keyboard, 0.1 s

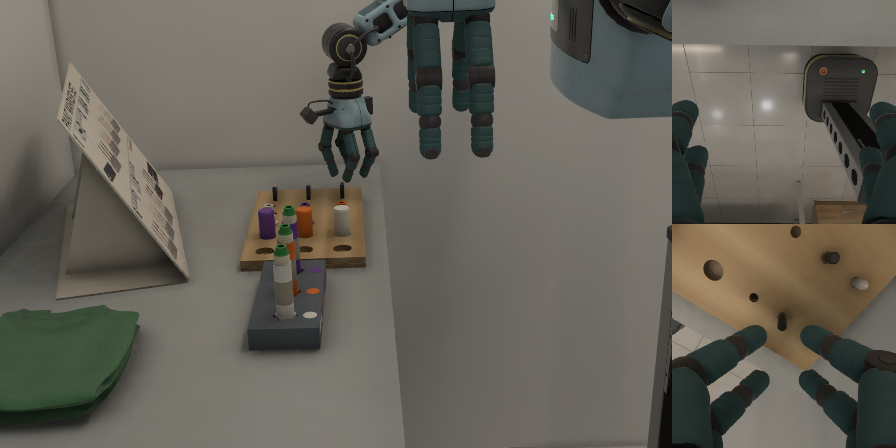R 2 493 1517, 0 100 0, -58 0 81, 22, tips 19 -19 131, 19 19 131, -19 19 131, -19 -19 131. L 80 183 686, 0 100 0, 2 0 100, 112, tips 19 66 131, 19 -66 131, -19 -66 131, -19 66 131. Base. Camera 560, -2 37 93, 100 4 0

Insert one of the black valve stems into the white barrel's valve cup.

R> f5 x17 thumb 0 -7 3 index 0 11 5 middle 0 12 5 ring 0 -11 5
